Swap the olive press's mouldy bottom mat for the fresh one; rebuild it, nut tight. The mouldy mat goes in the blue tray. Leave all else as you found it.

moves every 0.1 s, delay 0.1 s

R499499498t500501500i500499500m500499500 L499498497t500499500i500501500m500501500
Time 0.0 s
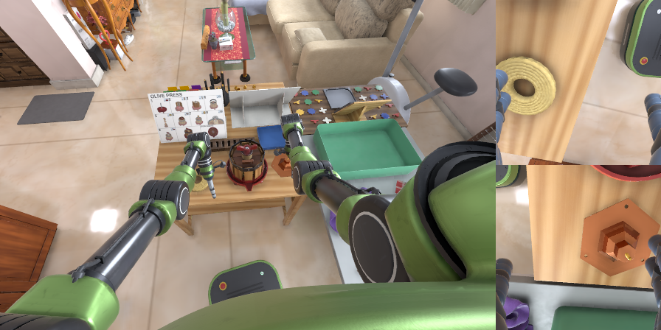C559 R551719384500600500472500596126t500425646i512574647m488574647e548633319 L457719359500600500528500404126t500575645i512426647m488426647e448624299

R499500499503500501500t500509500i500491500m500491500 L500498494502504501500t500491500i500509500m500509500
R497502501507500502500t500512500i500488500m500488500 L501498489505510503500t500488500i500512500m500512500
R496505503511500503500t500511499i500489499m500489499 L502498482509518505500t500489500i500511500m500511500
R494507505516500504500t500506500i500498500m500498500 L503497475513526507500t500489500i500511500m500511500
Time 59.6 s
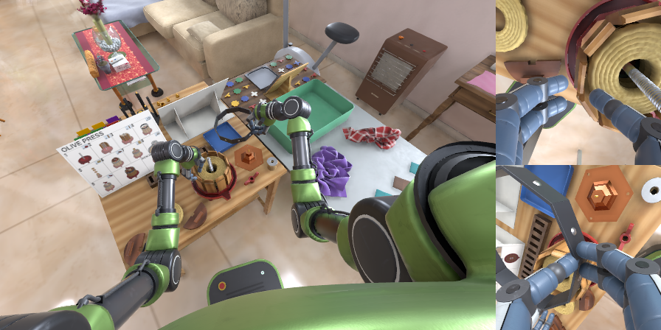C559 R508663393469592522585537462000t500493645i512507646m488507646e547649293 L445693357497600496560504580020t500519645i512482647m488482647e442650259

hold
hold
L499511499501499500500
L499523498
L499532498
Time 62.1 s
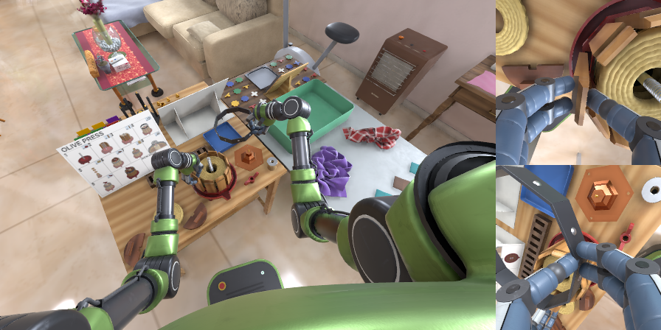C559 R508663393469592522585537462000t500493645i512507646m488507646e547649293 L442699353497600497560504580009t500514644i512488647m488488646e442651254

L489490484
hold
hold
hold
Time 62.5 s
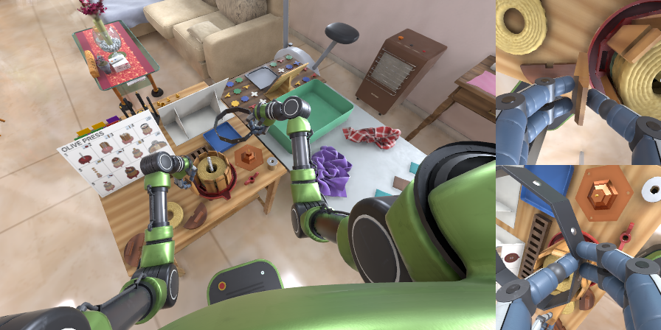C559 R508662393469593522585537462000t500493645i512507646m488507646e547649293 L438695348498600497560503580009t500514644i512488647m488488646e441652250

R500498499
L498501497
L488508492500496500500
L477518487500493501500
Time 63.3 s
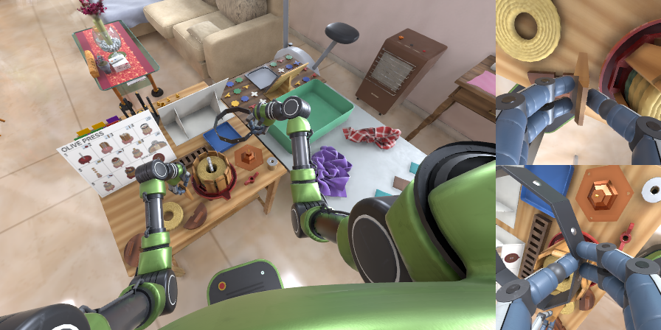C559 R508663393469592522585537462000t500493645i512507646m488507646e547649293 L429703343497600496552505585009t500514644i512488647m488488646e441653246

L495534496
L499525498
L500514498
hold
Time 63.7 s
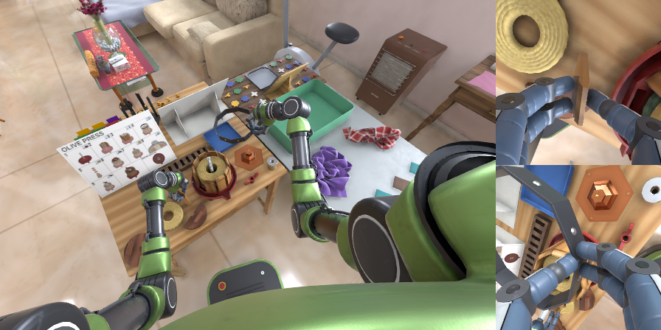C559 R508663393469593522585537462000t500493645i512507646m488507646e547649293 L426715342496600496548506587008t500514644i512488647m488488646e441654244

hold
hold
L500499499
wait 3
L501499500
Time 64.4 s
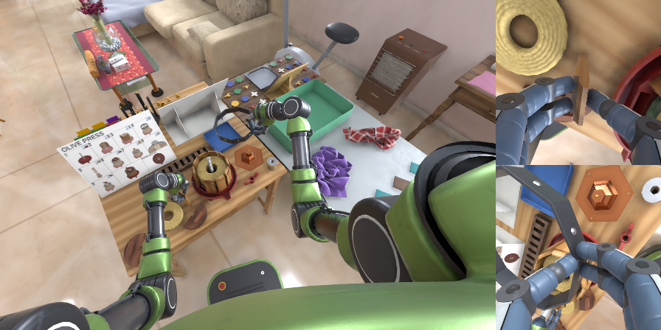C559 R508663393469593522585537462000t500493645i512507646m488507646e547649293 L426717342495600496548505587008t500514644i512488647m488488646e441654244

hold
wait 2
Lt500490496i500510496m500509496
Lt500497499i500503499m500503499
Lt500501500i500499500m500499500
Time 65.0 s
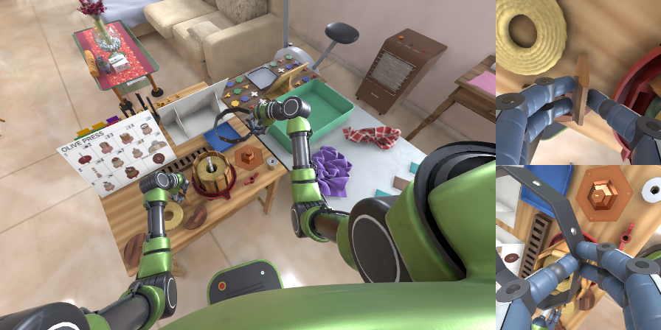C559 R508663393469593522585537462000t500493645i512507646m488507646e547649293 L426717342495600496548505587009t500514644i512488647m488488646e441654244

Lt500502500i500498500m500498500
Lt500503500i500497500m500497500
Lt500503500i500496500m500496500
Lt500503500i500496500m500496500
Li500496500m500496500
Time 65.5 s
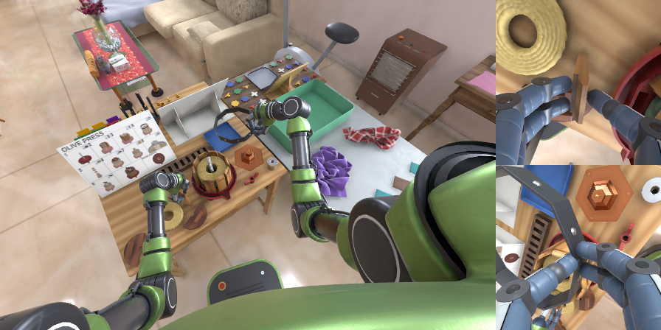C559 R508663393469593522585537462000t500493645i512507646m488507646e547649293 L426717342495600496548505587016t500518645i512485647m488485646e441654244

L500498499t500501501
L500492499t500501501
L500484499
L500473499
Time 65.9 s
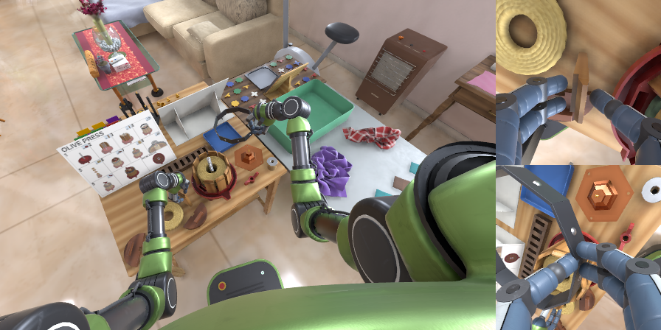C559 R508663393469593522585537462000t500493645i512507646m488507646e547649293 L426716342495600496548505587022t500520645i512481647m488481647e441654244

Ri500482490 L500464499500501500500i500501500m500501500
L503459506500506500500
L506459514500514499500
L512463526500525499500
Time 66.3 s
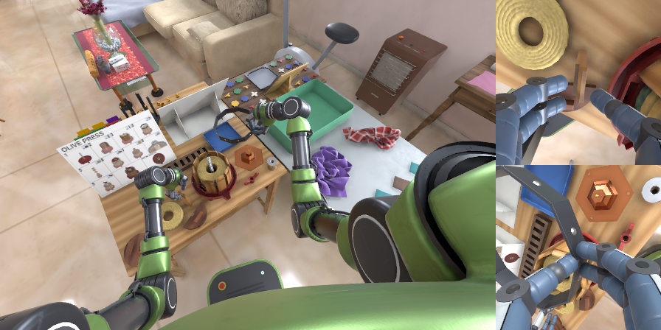C559 R508663393469592522585537462000t500493645i512507646m488507646e547649293 L426704343495600497551505586022t500520646i512482647m488481646e440653247

L516467536500534499500
L520475544499539499500
L522482547499541498500
L521489544499537498500
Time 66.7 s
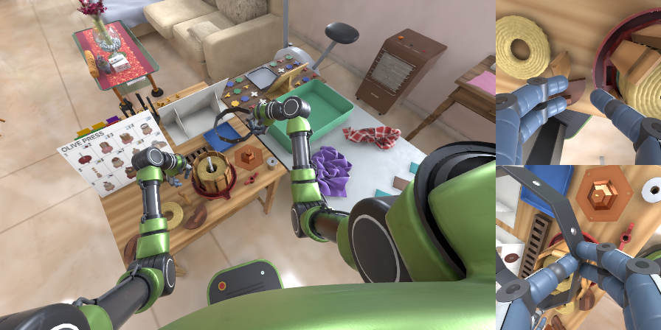C559 R508663393469593522585537462000t500493645i512507646m488507646e547649293 L431695353495600498576505565021t500520646i512482647m488482646e438650258

L518494538500531498500
L512496524500520499500
L506497511500511499500
hold
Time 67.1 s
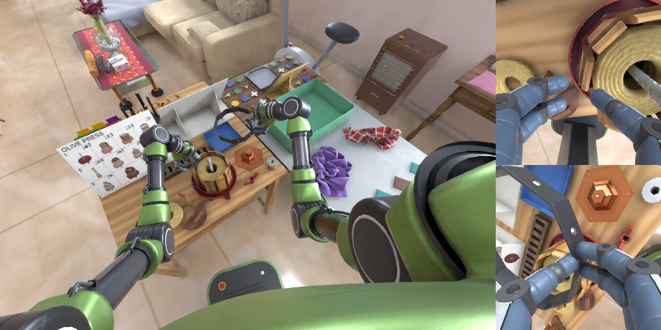C559 R508663393469593522585537462000t500493645i512507646m488507646e547649293 L437693366496600499594504533021t500520646i512482647m488482646e437642275

L500499499
hold
hold
L500512499
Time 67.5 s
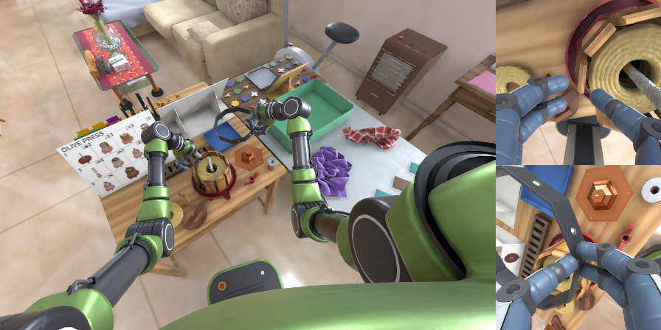C559 R508662393469592522585537462000t500493645i512507646m488507646e547649293 L437693367496600499596504529021t500520646i512482647m488482646e436641277

L500524499
L500533498
L499533498
L499528498
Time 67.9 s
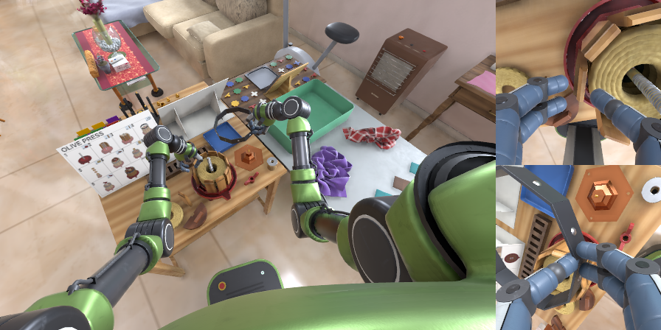C559 R508663393469593522585537462000t500493645i512507646m488507646e547649293 L437699367497600498595504529021t500520646i512482647m488482646e436641277

L500521499t500496500i500505500m500504500
L500512499501500500500t500495500m500505500
L500506499t500495500i500506500m500505500
Lt500495500i500506500m500505500
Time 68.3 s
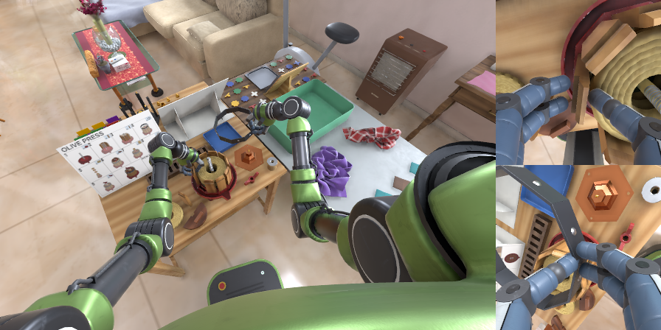C559 R508663393469592522585537462000t500493645i512507646m488507646e547649293 L437707368497600499595504530015t500517645i512485647m488484647e436641278

Lt500498500i500506500m500505500
Lt500499500i500502499m500501500
Lt500493497i500506497m500504498
Lt500487494i500510495m500508496
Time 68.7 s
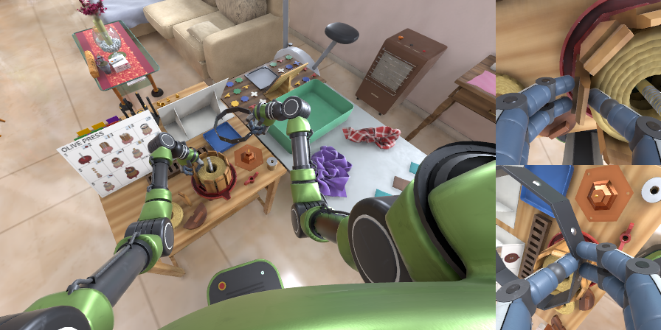C559 R507663393469592522585537462000t500493645i512507646m488507646e547649293 L437707368497600499595503530011t500516646i512488647m488487647e436641278

Lt500483493i500513495m500511495
L499501497t500485494i500512495
L499497497
L499491497
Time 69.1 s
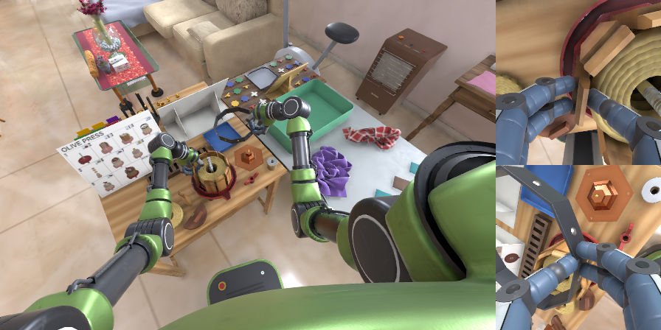C559 R507663393469592522585537462000t500493645i512507646m488507646e547649293 L437707368497600499595503530009t500514644i512489647m488488646e436641278

L499482498
L494476497
L485474493
L475476490
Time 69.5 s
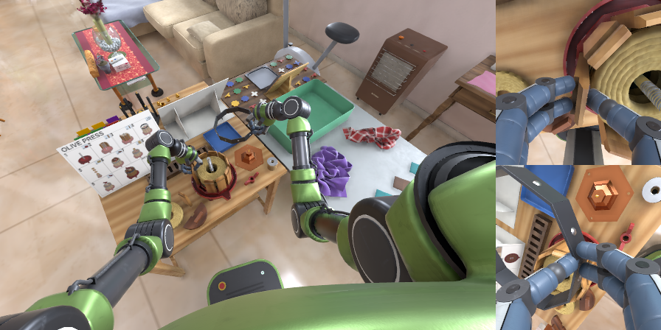C559 R508663393469593522585537462000t500493645i512507646m488507646e547649293 L436702367497600499595504530009t500514644i512489647m488488646e436642277

L468478489
L472484490
L482490493
L492495496
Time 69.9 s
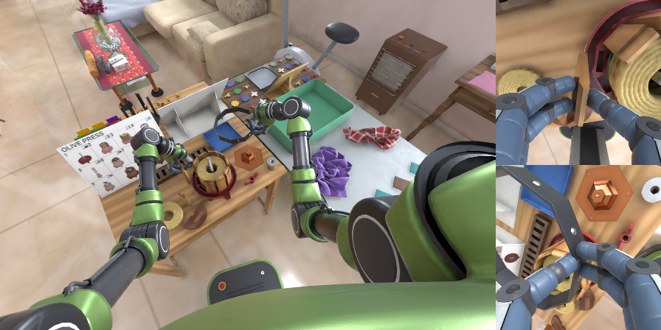C559 R508663393469592522585537462000t500493645i512507646m488507646e547649293 L427695364497600499595503530009t500514644i512489647m488488646e433642275

hold
hold
hold
L489505496
